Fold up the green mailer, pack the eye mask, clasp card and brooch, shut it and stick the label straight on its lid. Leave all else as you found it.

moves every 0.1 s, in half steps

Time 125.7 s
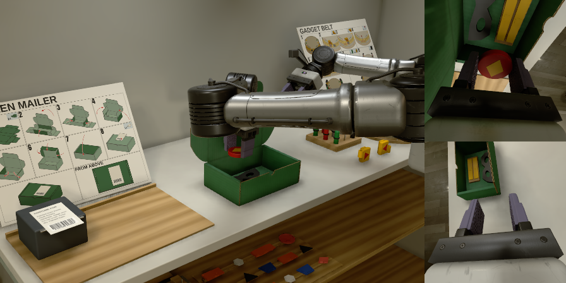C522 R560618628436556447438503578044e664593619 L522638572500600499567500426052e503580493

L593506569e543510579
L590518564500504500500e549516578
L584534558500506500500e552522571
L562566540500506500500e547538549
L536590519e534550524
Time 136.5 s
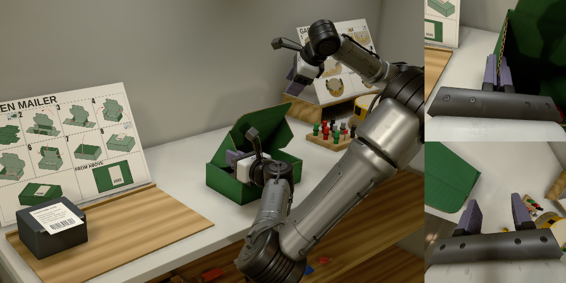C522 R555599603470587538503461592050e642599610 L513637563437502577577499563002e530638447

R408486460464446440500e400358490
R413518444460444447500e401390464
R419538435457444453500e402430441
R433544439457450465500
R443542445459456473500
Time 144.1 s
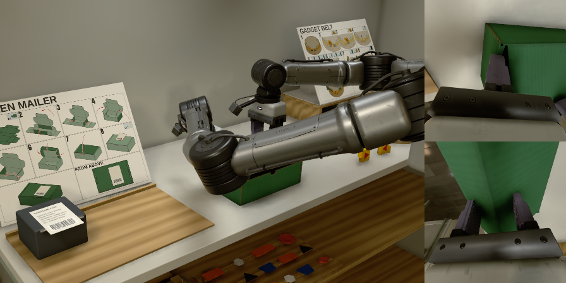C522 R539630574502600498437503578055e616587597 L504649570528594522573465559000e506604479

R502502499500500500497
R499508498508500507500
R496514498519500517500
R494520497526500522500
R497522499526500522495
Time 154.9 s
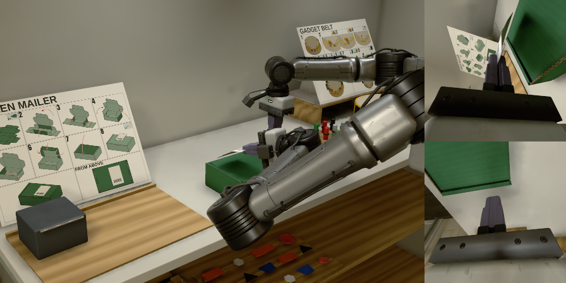C522 R549636607500600500437500578000e630587608 L525631561427529562519596477000e516625463

L592510581493502495500e555534612
L587508575494502494500e557528599
L554504545e536514560
L517502513
hold
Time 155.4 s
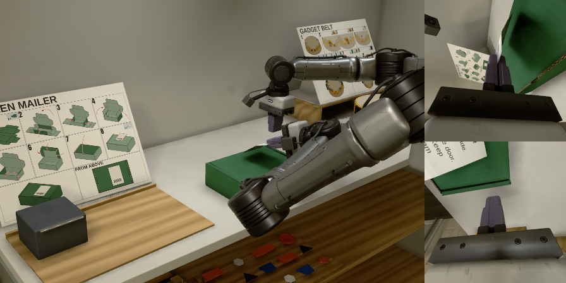C522 R549636607500600500437500578000e630587608 L542632575428534561521594473000e526631483

hold
L502526499
R497500499 L502550496
R484508484 L501552495
R466514469 L501540497
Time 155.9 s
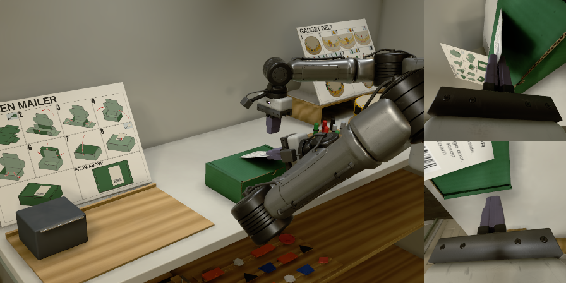C522 R546637605500600499437501578000e629587607 L542641575429534561522594473000e528633480

R459516464 L500530500
R459516464 L500526500
R459518464 L502518499
R459518464 L500512500
R459516464
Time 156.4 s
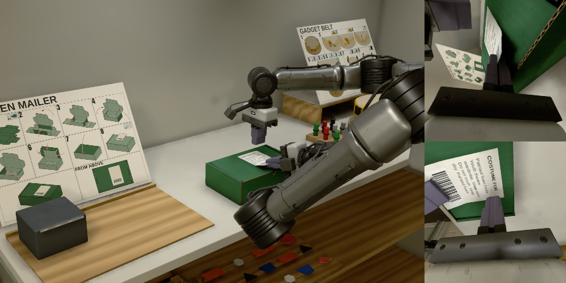C522 R535642595500600499437501578000e617590598 L542647575429534561521594473000e530635479

R462518466
R476526479
R493534492
R501532502e497508495
R501524502
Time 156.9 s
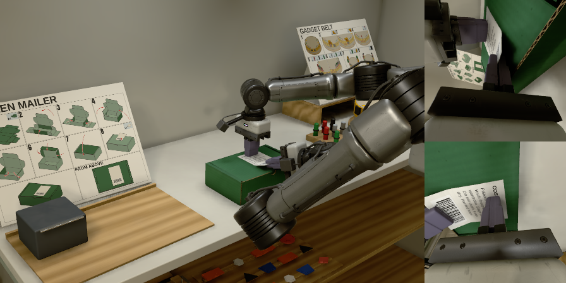C522 R531649591500600499437501578000e612592591 L542647575429534561522594473000e530635479

hold
R500508500
hold
hold
L500500500500500500510
L500500500500500500509
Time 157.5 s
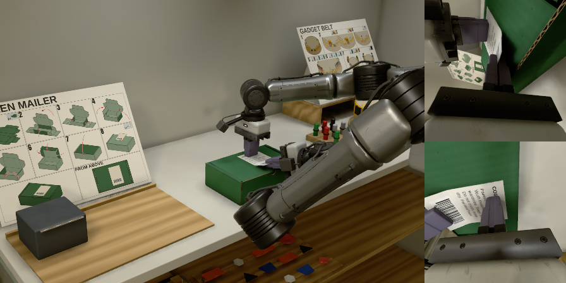C522 R531649591500600500437501578000e611592591 L542647575429534561521594473000e530635479

hold
hold
L502504496
hold
L507502492
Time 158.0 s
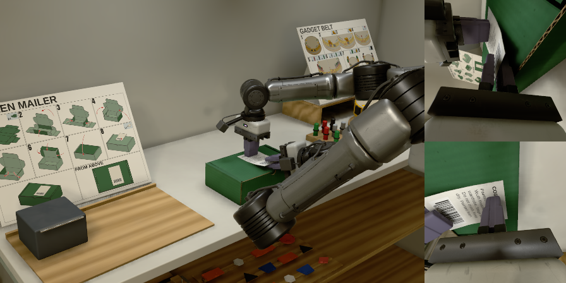C522 R531649591500600500437501578000e611592591 L542646575428533561521594474008e529635479

L516496484
L531490473e501502495
L544480461e506506494
L528474445e495504475
L486470427e469490446
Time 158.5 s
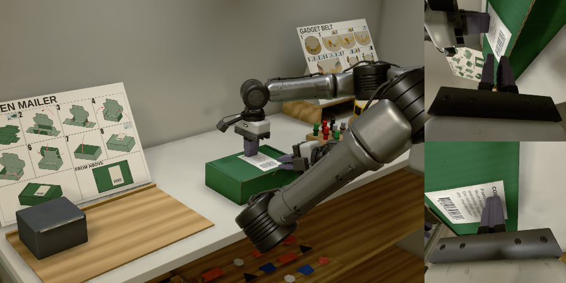C522 R530649591500600500437500578000e611592591 L550642566429534562522594473009e530636476

R502500496500502500500 L455468429500500500531
R507486492 L450472448
R519482480 L457476465
R535492461 L460478470
R535508457 L452478465500500500540
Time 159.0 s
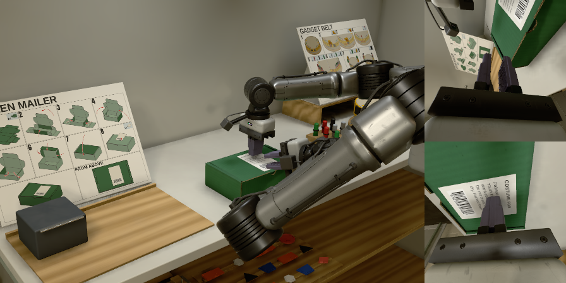C522 R533647588500600500438500578000e616593595 L539635553429534562522594473016e520630461

R518520476 L440480456498500501540
R503520494 L428480451499498503540e459446429
R497510499 L427480452501500502540e462440425
R502498499 L428478454502500499540e466438425
R506484494 L426480455499500498537
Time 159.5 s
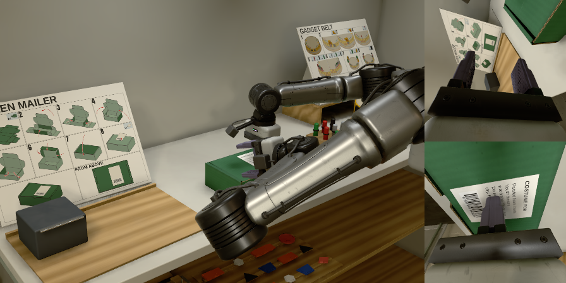C522 R537649583500600500438500578000e618595596 L522630541429534562521594473061e510615442

R516480479 L426478455500500500500
R532492459 L427480452
R533510458 L429482448
R518520478 L434480448
R502518496 L448484461
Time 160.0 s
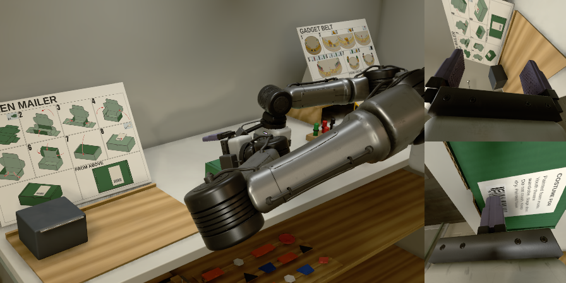C522 R543649576500600500438500578000e621597598 L500624526429534562521594473094e506596422

R498512501 L474492483
R501506502e498494501
Re498496501
hold
hold
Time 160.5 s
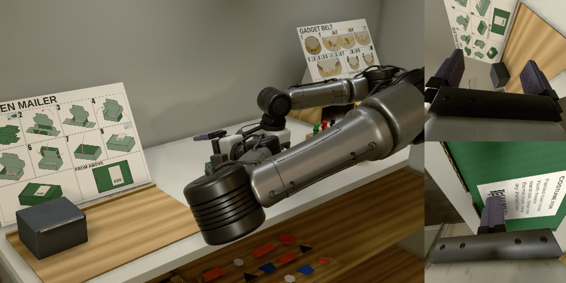C522 R543650576500600500438500578000e621597598 L497623524429534562521594473094e506593419

hold
R503480501500500500540
R503450501500500500540
R507420508500500500540
R516408516500500500540
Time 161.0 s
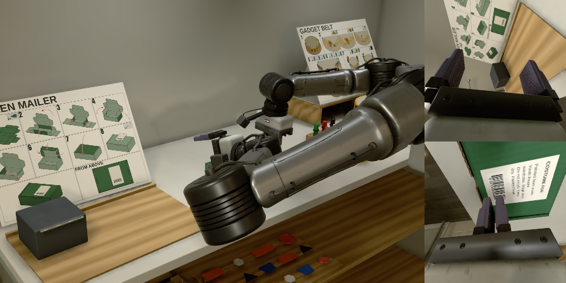C522 R544637577500600500438500578011e622592601 L497623524429534562521594473094e506593419

R544428533500500500540 L500500500
R572456549500500500540
R587474559499500498540e585484555
R589480562499500498540e589484551
R589486562500500500540e592488544
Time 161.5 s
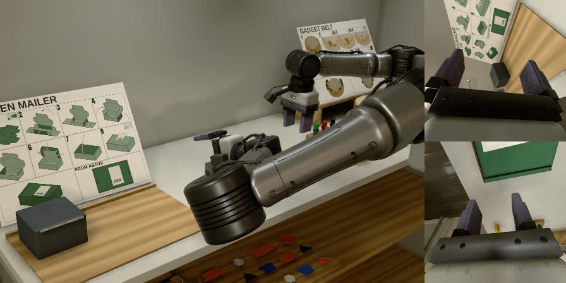C522 R564626591499600500438500578056e640586614 L497623524429534562521594473094e506593419

R583490556500500500540
R552494535499500498533
R516498512
hold
hold
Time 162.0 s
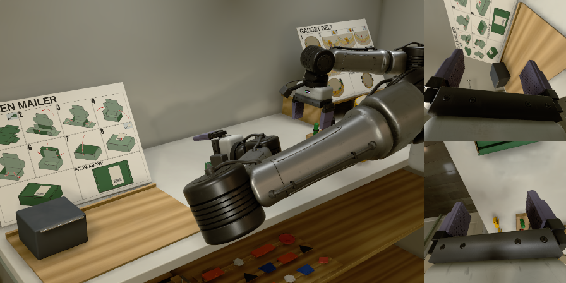C522 R573625597500600500438500578094e652585619 L497623524429534562521594473094e506593419

hold
hold
hold
hold
hold
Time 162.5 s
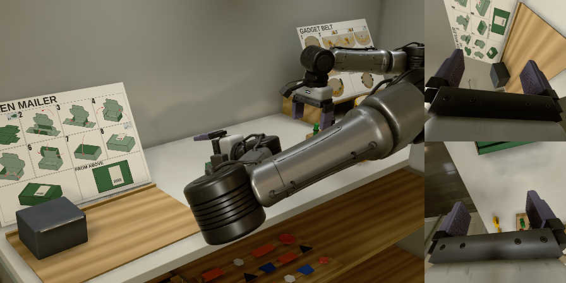C522 R573625597500600500438500578094e652585618 L497623524429534562521594473094e506593419

hold
hold
hold
hold
hold
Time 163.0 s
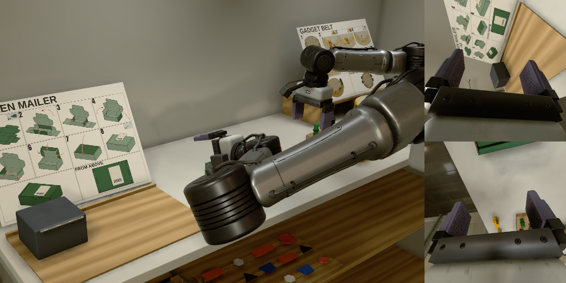C522 R573625597500600500438500578094e652585618 L497623524429534562521594473094e506593419

done
